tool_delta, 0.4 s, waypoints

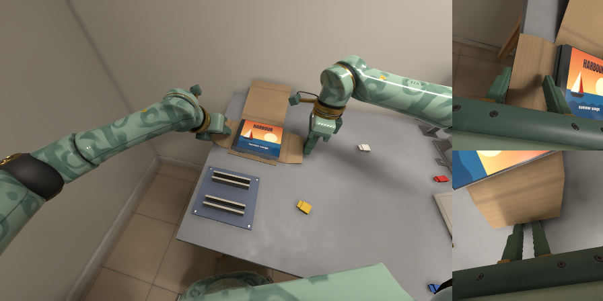R 249 412 316, -5 98 -17, 36 17 91, 16. L -20 410 382, 39 80 46, 91 -28 -30, 50. Base. Head -9 53. Camera 428, 0 80 60, 100 0 0

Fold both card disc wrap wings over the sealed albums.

R504501494508516486501 L502509496501500502498 B500500500
